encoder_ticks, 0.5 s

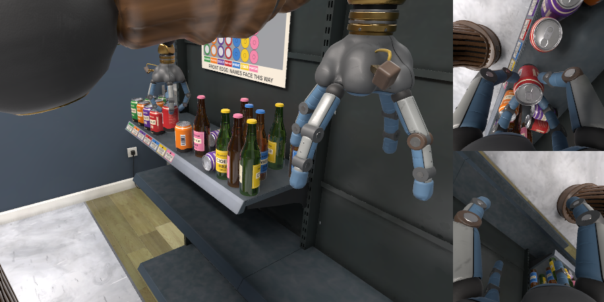R joints 93 91 -78 105 94 -101 -78, 503 -646 299, 0 0 -100, 0 100 0, 195, tips 0 -110 179, 109 0 179, 0 109 179, -109 0 179. L joints 58 81 -91 108 81 -92 -60, 653 299 143, 0 0 -100, 35 94 0, 59, tips 0 40 177, 39 0 177, 0 -39 177, -40 1 177. Torso joints 511. Base. Camera 81 -921 502, 53 76 -38, 82 -57 1
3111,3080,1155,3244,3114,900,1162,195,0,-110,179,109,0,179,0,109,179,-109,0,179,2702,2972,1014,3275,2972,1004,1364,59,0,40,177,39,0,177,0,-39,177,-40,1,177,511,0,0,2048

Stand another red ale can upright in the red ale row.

3111,3080,1155,3245,3115,901,1162,195,0,-110,179,109,0,179,0,109,179,-109,0,179,2694,2952,1048,3183,2955,986,1853,45,0,15,164,1,0,157,0,-2,157,-3,0,157,512,0,0,2048
